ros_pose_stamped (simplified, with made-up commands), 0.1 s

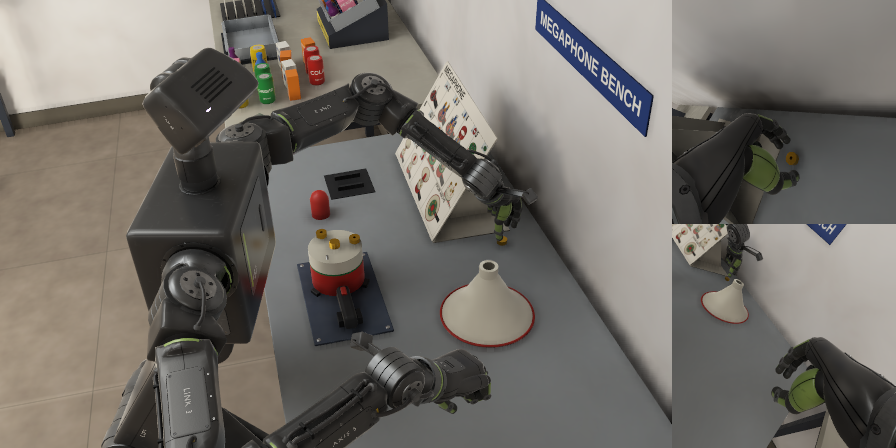R 448 -223 203, 15 15 -98, 70 68 21, 19, tips 15 30 124, 24 64 125, 6 64 125, -10 40 66, -21 39 59. L 570 411 59, 0 0 -100, -48 -88 0, 42, tips 15 -18 125, 24 -75 125, 7 -75 125, -10 -40 66, -21 -39 60. Base. Camera 418 -1053 1163, -13 80 -59, 99 10 -8
right_pose: {position: {x: 0.4482, y: -0.2226, z: 0.2027}, orientation: {x: 0.386, y: 0.917, z: 0.099, w: 0.038}}
right_gripper: {position: 0.0193}
right_thumb: {thumb_x: 0.0151, thumb_y: 0.0296, thumb_z: 0.1240}
right_index: {index_x: 0.0235, index_y: 0.0635, index_z: 0.1249}
right_middle: {middle_x: 0.0064, middle_y: 0.0643, middle_z: 0.1254}
right_ring: {ring_x: -0.0099, ring_y: 0.0403, ring_z: 0.0661}
right_little: {little_x: -0.0215, little_y: 0.0390, little_z: 0.0592}
left_pose: {position: {x: 0.5696, y: 0.4108, z: 0.0590}, orientation: {x: 0.969, y: -0.248, z: -0.001, w: 0.002}}
left_gripper: {position: 0.0417}
left_thumb: {thumb_x: 0.0147, thumb_y: -0.0185, thumb_z: 0.1249}
left_index: {index_x: 0.0240, index_y: -0.0754, index_z: 0.1254}
left_middle: {middle_x: 0.0066, middle_y: -0.0751, middle_z: 0.1255}
left_ring: {ring_x: -0.0097, ring_y: -0.0400, ring_z: 0.0660}
left_little: {little_x: -0.0210, little_y: -0.0388, little_z: 0.0598}
base: {forward: 0.0000, left: 0.0000, turn_left: 0.000}

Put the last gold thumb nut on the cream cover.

right_pose: {position: {x: 0.4475, y: -0.2221, z: 0.2029}, orientation: {x: 0.385, y: 0.917, z: 0.099, w: 0.037}}
right_gripper: {position: 0.0197}
right_thumb: {thumb_x: 0.0154, thumb_y: 0.0293, thumb_z: 0.1240}
right_middle: {middle_x: 0.0064, middle_y: 0.0642, middle_z: 0.1254}
right_ring: {ring_x: -0.0099, ring_y: 0.0404, ring_z: 0.0662}
right_little: {little_x: -0.0207, little_y: 0.0387, little_z: 0.0586}
left_pose: {position: {x: 0.5641, y: 0.4294, z: 0.0465}, orientation: {x: 0.968, y: -0.250, z: 0.000, w: 0.001}}
left_gripper: {position: 0.0419}
left_thumb: {thumb_x: 0.0146, thumb_y: -0.0183, thumb_z: 0.1249}
left_middle: {middle_x: 0.0066, middle_y: -0.0751, middle_z: 0.1254}
left_ring: {ring_x: -0.0097, ring_y: -0.0399, ring_z: 0.0659}
left_little: {little_x: -0.0216, little_y: -0.0387, little_z: 0.0598}
base: {forward: -0.0001, left: 0.0000, turn_left: 0.000}
